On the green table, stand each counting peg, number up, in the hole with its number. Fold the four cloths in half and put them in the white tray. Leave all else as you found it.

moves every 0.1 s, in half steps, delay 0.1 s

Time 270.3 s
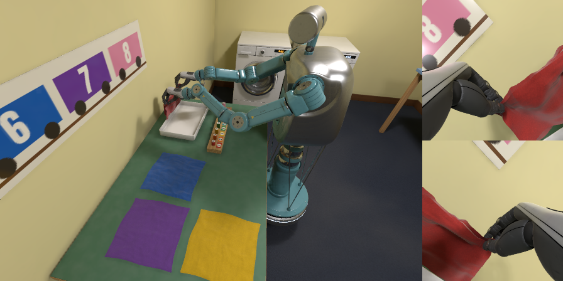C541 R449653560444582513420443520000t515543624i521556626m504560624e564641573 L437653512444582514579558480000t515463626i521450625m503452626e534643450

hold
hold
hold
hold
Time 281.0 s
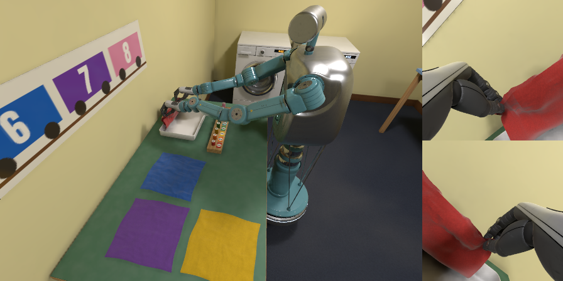C541 R446681562447583513419445520000t515543624i521556626m504560624e562641565 L433677514446583514581556480000t516463626i521450625m503453626e535641458

R520518494498500497500 L520520494500500496500
R521516496500500496500 L521520496500500496500
R523516495500500496500 L522520493500500496500
R523516495500500496500 L522520493500500496500
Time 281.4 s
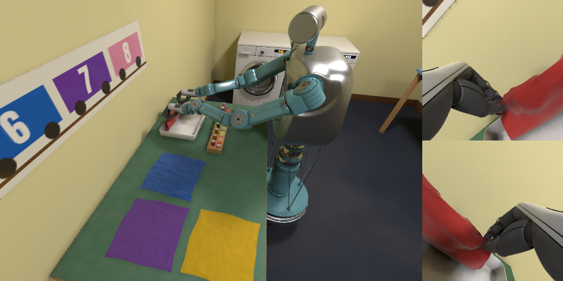C541 R450684561449585513417447520000t515543624i521556626m504560624e564644568 L437681513448584513582554480000t516463626i521450625m503452626e537645456

R522516493499500494500 L523520495500500496500
R520514494 L521518496498500497500
R521514496500500496500 L522520493497500495500
R520514494499500494500 L522518493499500494500
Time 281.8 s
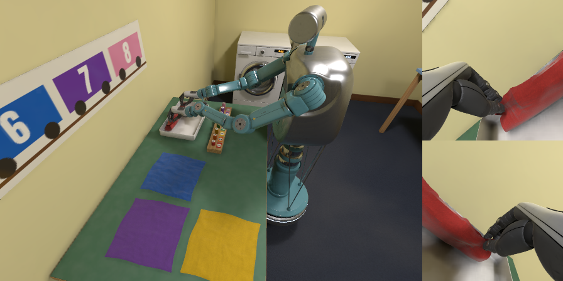C541 R455687560452587512416450521000t515543624i521556626m504560624e568648570 L441685512451586513584551480000t516463626i521450625m503452626e540649452

R522514493497500492500 L525516494500500493500
R523512495497500492500 L525516494497500492500
R523512495499500494500 L525516494497500492500
R525512494499500494500 L523514495499500494500
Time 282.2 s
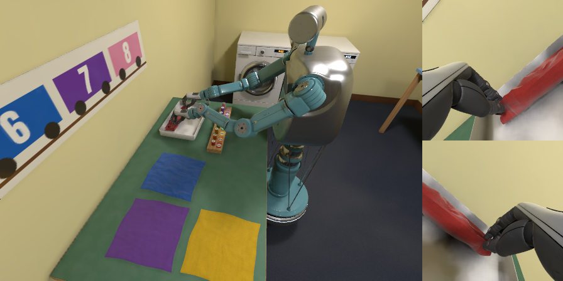C541 R460690559456589511413455521000t515543624i521556626m504560624e571650572 L447689511455589511586546479000t516463626i521450625m503452626e542652449

R525508494499500494500 L525514494499500494500
R525506494497500492500 L525512494497500492500
R525504494499500494500 L526510493497500492500
R525504494499500494500 L528506492499500494500
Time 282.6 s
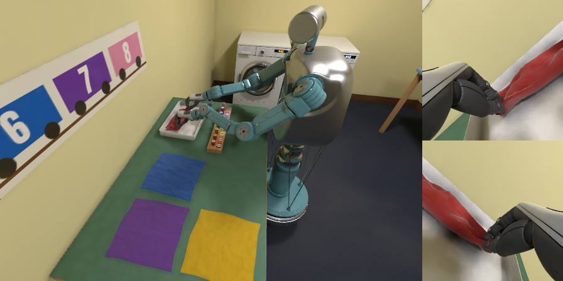C541 R465692557460591510411459522000t515543624i521556626m504560624e574653574 L452692510460591510588542478000t516463626i521450625m503452626e544655446

R525504494499500494500 L529504494500500493500
R525504494499500494500 L527504495500500493500
R524504492499500494500 L525504494499500494500
R520504494 L522504493499500494500e502504485
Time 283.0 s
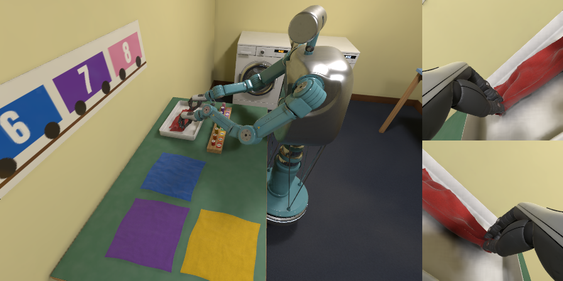C541 R471693556464593509410463522000t515543624i521556626m504560624e577655576 L459693508464593510590537478000t516463626i521450625m503452626e547658443

R513502499499500498500 L514502496
R507502500499500498500 L508502497499500498500
R503500498
hold
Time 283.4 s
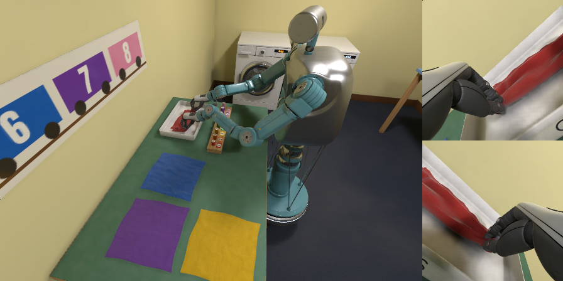C541 R474694555466594508409465522000t515543624i521556626m504560624e579656577 L462694507467594509591534478000t516463626i521450625m503452626e547659441

hold
hold
R500500500499500498500
R500502500 L502500499499500498500
R502502499501500497500 L503502501
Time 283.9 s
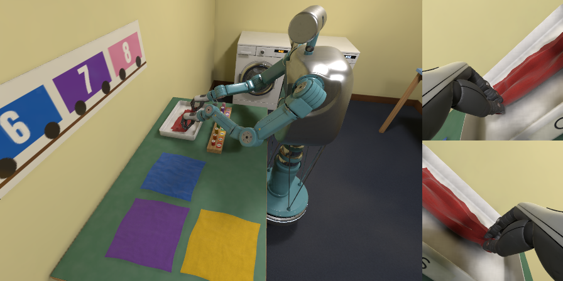C541 R474694555467594508409466523000t515543624i521556626m504560624e579656577 L462694507467594508591534478000t516463626i521450625m503452626e547659441

R502504499501500497500 L503504501499500498500
R503502498500500496500 L504504500500500496500
R504504500500500496500 L504504500499500494500
R504504500498500497500 L503504498
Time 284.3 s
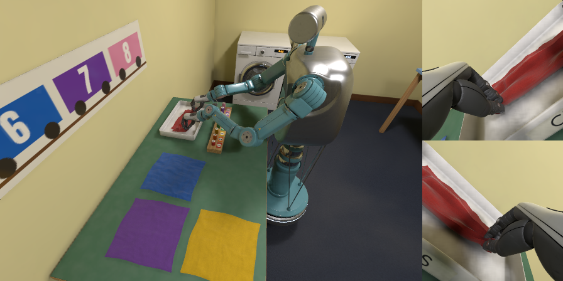C541 R475695555469595508408468523000t515543624i521556626m504560624e579656577 L463695507469595508592532477000t516463626i521450625m503452626e547659441

R504506500499500494500e497494507 L504506500498500497500
R504504500 L504504500500500496500
R502502499500500496500 L503502501500500496500
R502502499 L502502499
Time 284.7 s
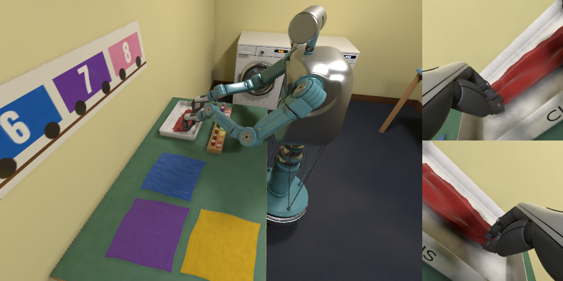C541 R476696555473596507407472523000t515543624i521556626m504560624e578655578 L464696507472596507593529477000t516463626i521450625m503452626e547658441

Rt501512495i499491496 L502502499499500498500
R502502499t501504498i500497498m500502500 Lt500489496i500498500m501498499
R502500499t500488500i500510500m500510501 L500498500t500506498i500487501m500487500
Rt500477501i500518501m500514501 Lt500517499i500476500m500477501
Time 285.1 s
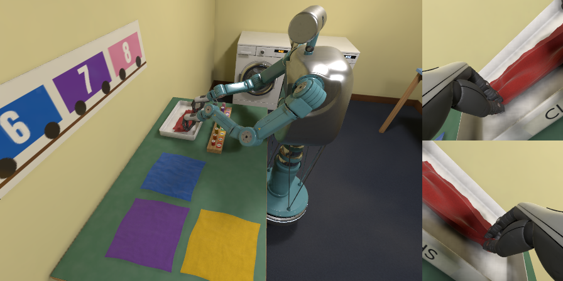C541 R476696554474596507407473523000t515543624i521556625m504560624e578655578 L465696507473596507593527477000t516463626i521450625m503451626e547658441

Rt500476501i500518501m500512501 Lt500521500i500478500m501476500
Ri500511500 Lt500515500i500485499
Lm501493499
hold
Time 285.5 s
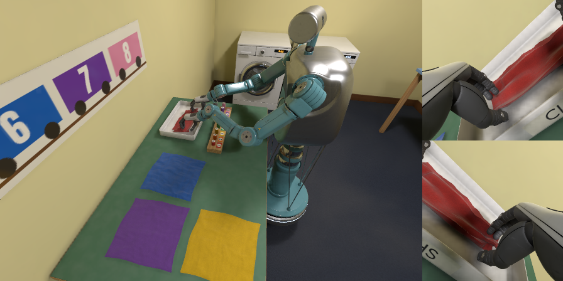C541 R476696554474596507407473523038t515521625i521574626m504574626e578655578 L465696507473596506593527477039t515480625i521427626m504427626e547658441

Rt500497500
hold
hold
R503500501 L502498499
R504498500t500498500 L503496498
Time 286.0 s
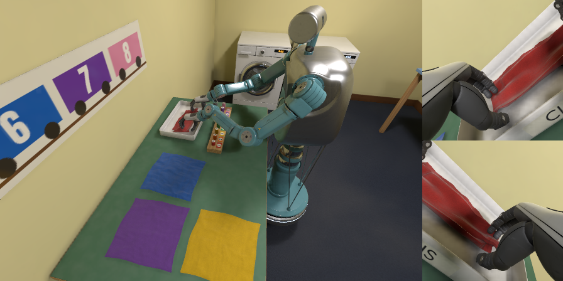C541 R476696554474596507406473523042t515519624i521575626m504575626e578655578 L465696507473596506593527477042t515482624i521425626m504425625e547658441

R504496500 L504496500
R504494500t500499500 L504494500
R503494498t500501500 L504494500
R503494498 L504496500
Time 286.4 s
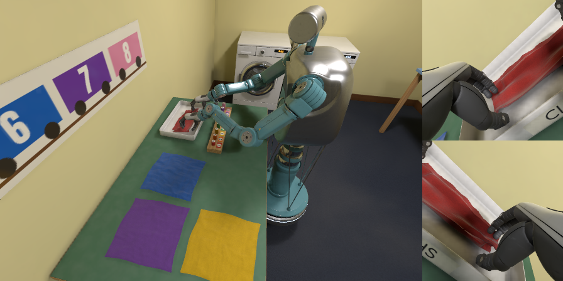C541 R477695554474596507406473523043t515517624i521575626m504575626e579656578 L465695506473596506593527477042t515482624i521425626m504425625e547659440

L504498500
R501498502 L502498499
R500496500 L500496500
R502492499499500498500 L500492500
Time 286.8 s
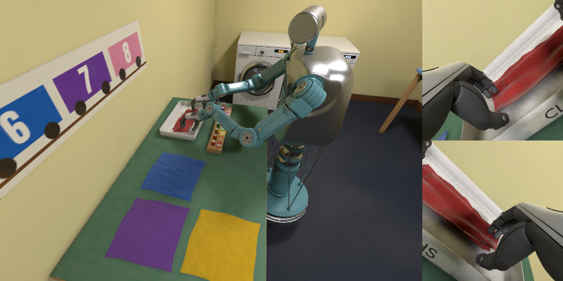C541 R478694554474596507406473523042t515518624i521575626m504575626e579656579 L466694506473596506593527477042t515482624i521425626m504425625e547659440

R502484499 L502484499499500498500
R500478500499500498500t500498500i500502500m500503500 L502478499500500496500t500502500i500497500m500498500
R500472500500500496500t500492500i500508500m500509500 L500474500500500496500t500508500i500492500m500492500
R500470500499500494500t500487500i500513500m500513500 L500470500500500496500t500513500i500487500m500487500
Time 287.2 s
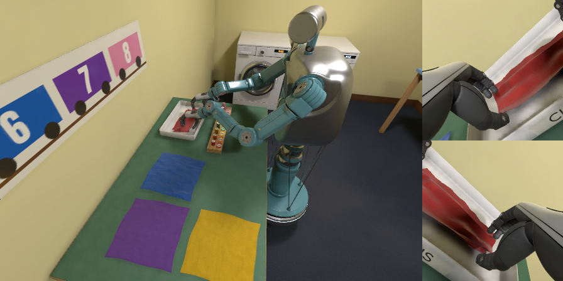C541 R478690554476597506406475523047t515516624i521578626m504578626e578654580 L466690506475597506594525477048t515484624i521422626m504422625e546658440

R503468501t500483500i500516500m500516500 L502468499498500497500t500517500i500484500m500483500
R503470501499500494500t500482500i500515500m500517500 L503468501499500494500t500518500i500485500m500482500
R504474500497500492500t500483499i500514500m500518500 L504474500497500492500t500517499i500486500m500482500
R506478499496500490500t500488498i500510499m500513499 L507478500498500489500t500512498i500490499
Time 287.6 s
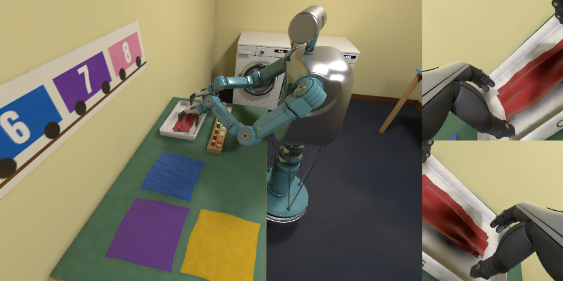C541 R479683554480598505405480523090t515494625i521598626m504599626e576652581 L467683506480598505595521477090t515506625i522402626m504400626e544655440

R509480499498500489500i500508498 L509482499498500489500i500493498
R509482499498500489500 L507482500496500490500
R509486499499500491500 L507486500496502490500
R507488500497500492500 L506488501497502492500
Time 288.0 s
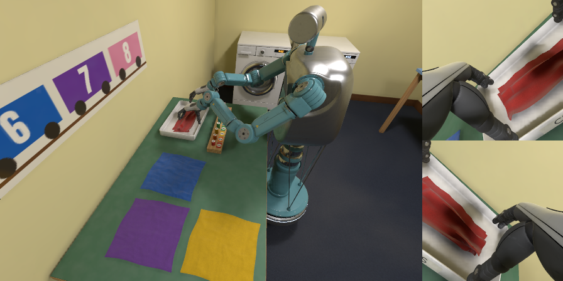C541 R481680554487599503404486523096t515488623i522606624m504606625e574650581 L469680506486599503596514476096t515512623i521399626m504394626e542654441

R504490500499502494500 L504490500500500496500
L503494501500498496500
R500498500499500498500
L500500500500500500500
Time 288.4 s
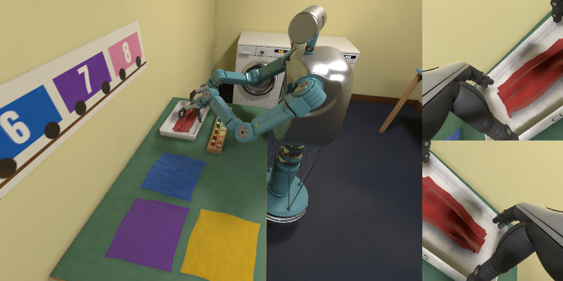C541 R482678554490599502403490524096t515488623i522606624m504606625e573649581 L470678506490599502597510476096t515512623i521399626m504394626e541652442

hold
hold
hold
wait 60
B500503500
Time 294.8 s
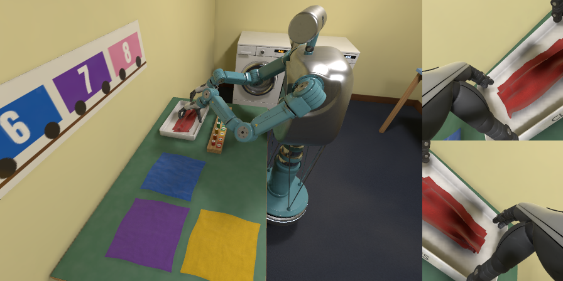C541 R482678554490600502403490524096t515488623i522606624m504606625e573649581 L470678506490599502596510476096t515512623i521399626m504394626e541652442

B499511500
B499520500
B499529500
B499537500
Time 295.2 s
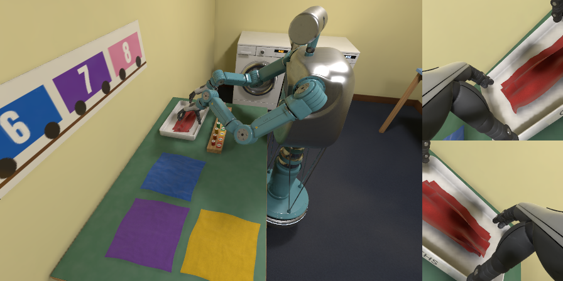C541 R481678548490600502403490524096t515488623i522606624m504606625e572649577 L469678500490599502596511476096t515512623i521399626m504394626e540652438

B498545500
B498552500
B498557500
B498561500
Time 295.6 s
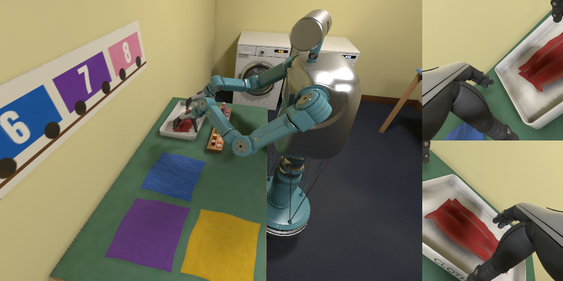C541 R476678527490600502403490524096t515488623i522606624m504606625e568649558 L465678479490599502596511476096t515512623i521399626m504394626e536652419

B497565500
B497567500
B497567500
B498566500
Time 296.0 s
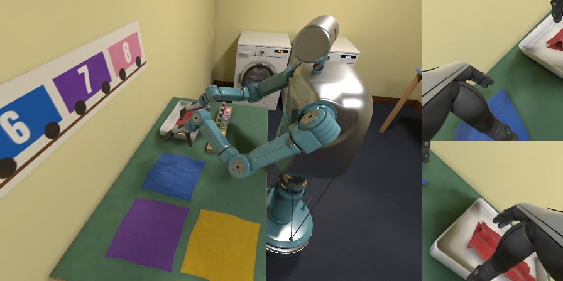C541 R470678498490600502403490524096t515488623i522606624m504606625e563649529 L459678450490599502596511476096t515512623i521399626m504394626e530652391

B498565500
B498562500
B498557500
B498551500
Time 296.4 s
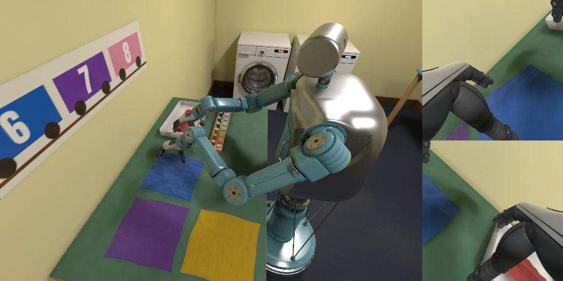C541 R464678470490600502403490524096t515488623i522606624m504606625e556649501 L452678422490599503596510476096t515512623i521399626m504394626e524652362

B498545500
B498538500
B499530500
B499521500
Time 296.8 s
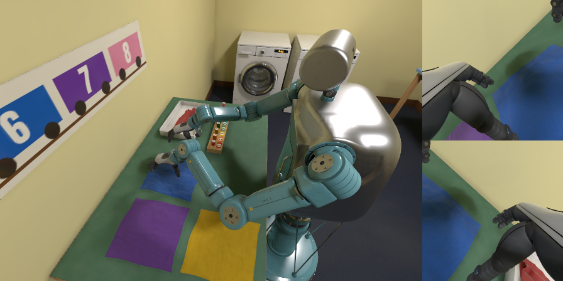C541 R460678450490600502403490524096t515488623i522606624m504606625e552649478 L448678402490599503596511476096t515512623i521399626m504394626e519652339

B499511500
hold
hold
hold
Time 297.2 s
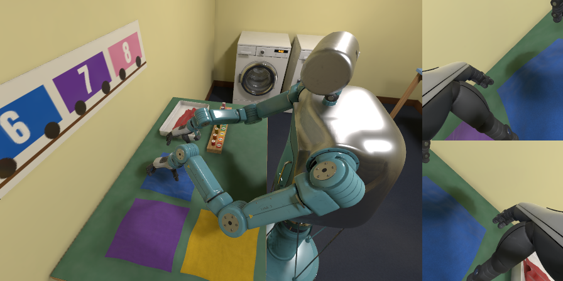C541 R460678448490600502403490524096t515488623i522606624m504606625e551649475 L448678400490599502596510476096t515512623i521399626m504394626e519652336

hold
hold
hold
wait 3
R500504500 L500504500
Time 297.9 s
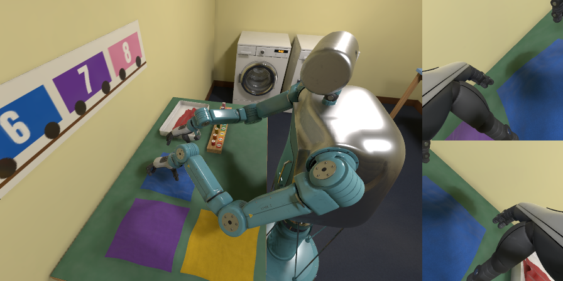C541 R460678448490600502403490524096t515488623i522606624m504606625e551649475 L448678400490599502596510476096t515512623i521399626m504394626e519652336

R500510500 L497510499
R501520497501502502500 L496520498501502502500
R500528496502504503500 L495528496501504502500
R500534496500504504500 L493536497499504503500
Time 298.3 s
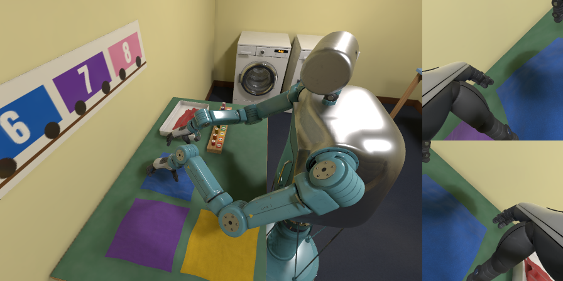C541 R460680447490599503404490525096t515488623i522606624m504606625e552650474 L448680400489599503596511475096t515512623i521399626m504394626e519653336

R500538496500504504500 L492538498500504504500
R501542497 L493540497502504503500
R501540497501504502500 L494540494
R501538497 L496538498501502502500
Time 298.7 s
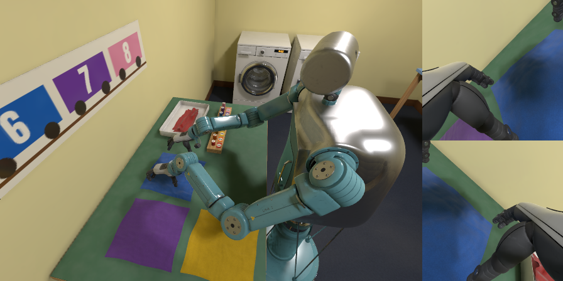C541 R460690447487599504405487527096t515488623i522606624m504606625e554654472 L446690399487599504595513472096t515512623i521399626m504394626e522656334

R499532498 L498532501
R500522500501500502500 L500522500
R500514500 L500514500
hold
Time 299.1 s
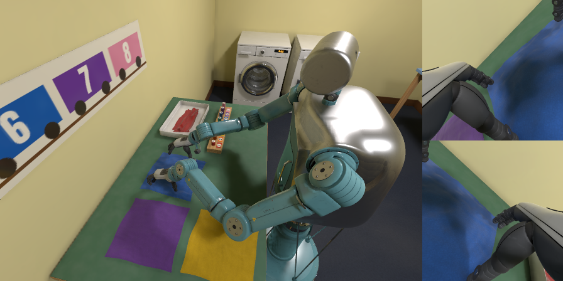C541 R460695446487599504405486528096t515488623i522606624m504606625e555655470 L445695398487599504595514472096t515512623i521399626m504394626e523657335

hold
hold
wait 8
R500502500 L500502500
R500504500 L500504500
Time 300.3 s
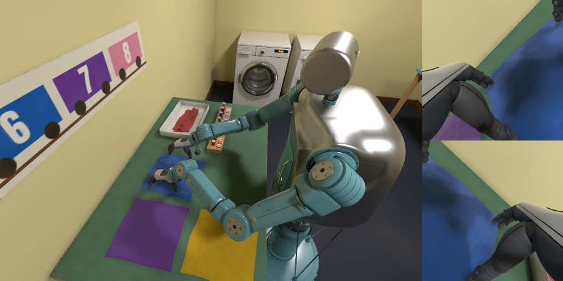C541 R460696446487599504405486528096t515488623i522606624m504606625e555655470 L445696399487599504595514472096t515512623i521399626m504394626e523657335

R500504500
R500504500 L500502500
R500504500 L500502500
R500504500 L500504500
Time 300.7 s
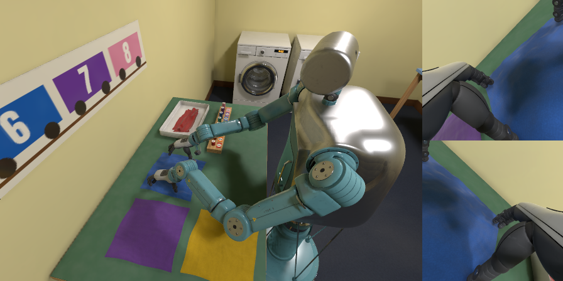C541 R460697446487599504405486528096t515488623i522606624m504606625e555655470 L445697399487599504595514472096t515512623i521399626m504394626e523657335

R500504500 L500504500
R500504500 L498504501
R500504500 L498504501
R497504499t501503501i500497501m500497500 L498504501t500498501i500498499m500502500
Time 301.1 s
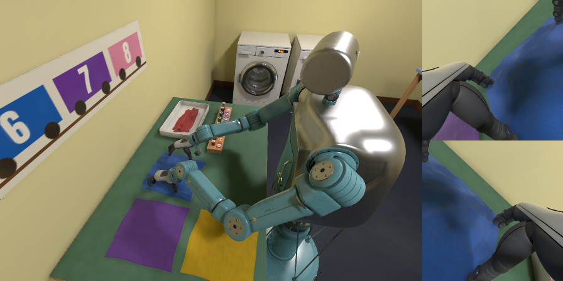C541 R460697446487599504405486528096t515488623i522606624m504606625e555656470 L445697399487599504595514472096t515512623i521399626m504394626e523657335

R496504500 L497504499
R494504501t501505502i500495501m500496500 L494504501t500495502i500499500m500503500
R490504504t501506502m500497500 L489504502t500492502i500497499m499500500
R486504504t500508502i500496501m500496501 L486504504t500498501i500496499
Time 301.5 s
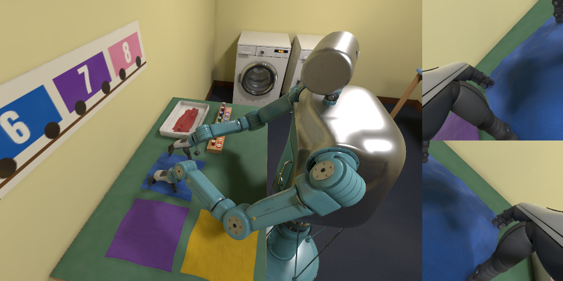C541 R459698447487599504405486528096t515488623i521602625m504603625e555655469 L445698399487599504595514472096t515512623i521400626m504396625e523657336

R484502505m500499500 L484504505t500496501i500502500m500505500
R484502505t500512503i499495501m500498500 L484502505t501494501m500504500
R483502506t501516503i499492501m500497500 L483502503i500503500m500504500
R483502506t501517503i500492501m500496500 L483502503t501491502i500501500m500499500
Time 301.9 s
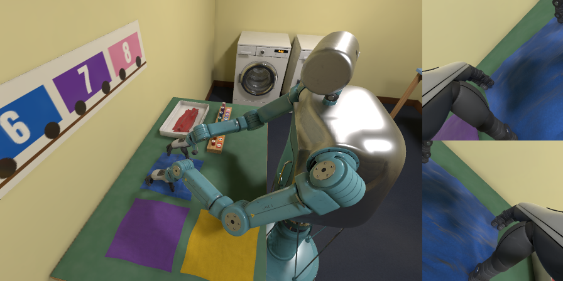C541 R456697447487599504405487528092t514492624i521597626m504600625e553654468 L442698400487599504595513472095t515510623i521401626m504400625e521655338

R484504505t501515502i500494501 L483502503t500497501i500499500m501500500
R484504505t500498499i500506499m500501500 L484502505t500495501i500501500m500501500
R483504506 L484502505t500491502i500504501m500503500
R484502505t501495499 L486504504t501485502i500507501m500504500
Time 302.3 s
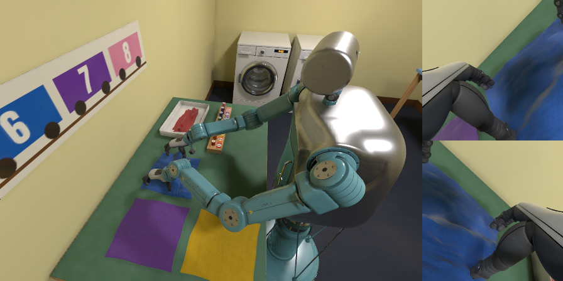C541 R453697448487599504405487528085t515496625i521594626m504598625e551652467 L439698401487599504595514472091t515507624i521402626m504400625e520653340

R489502505 L489502502t501486502i500506501m500504500
Rt501501500 L491502501t501500500i500496499m500499500
Rt500503500 Lt500505499i500494499
Rt500504501 Lt500506499
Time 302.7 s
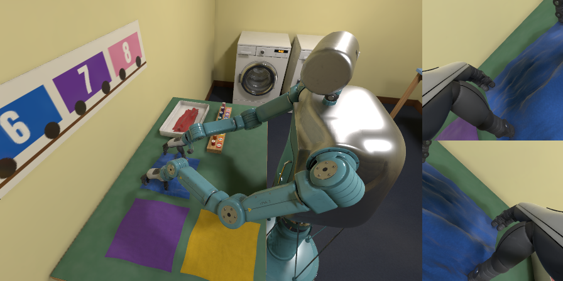C541 R451697449487599504405486528092t515491623i521598626m504599625e549651466 L437697401487599504595513472083t515501625i521405626m504403626e519651342

R498500501t500505501 Lt500505499
Rt500505501 Lt500505499
Rt500505501
Rt500504501
Rt500504501
